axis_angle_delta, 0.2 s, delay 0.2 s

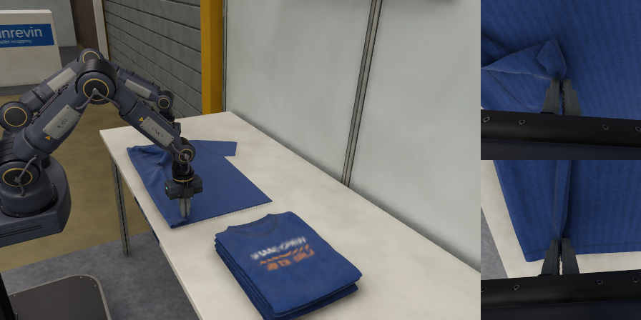R 498 -324 32, 0 0 -100, 100 0 0, 4. L 600 139 46, 0 0 -100, 87 -49 0, 5. Base. Camera 146 -1305 733, 44 78 -44, 88 -48 3

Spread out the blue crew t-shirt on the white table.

right position: 0.2 0.0 -0.6; rotation: 0.01 -0.84 -0.54 0.1; gripper: 0.4
left position: 0.6 0.0 -1.7; rotation: -0.04 0.00 -1.00 2.6; gripper: 0.4
base: 0.0 0.0 0.0
